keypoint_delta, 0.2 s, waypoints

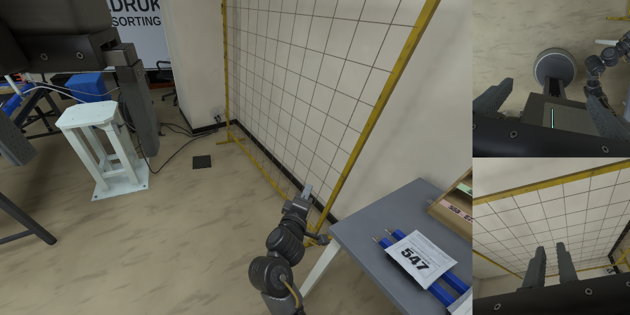R 229 483 408, 52 0 86, 1 100 -1, 17. L -145 112 151, 0 100 -1, 99 0 10, 110. Base. Head -6 40. Camera 1414, 0 64 77, 100 0 0

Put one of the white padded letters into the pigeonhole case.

R500497495501499499500499499 L501498491499500502499500502 B461500499
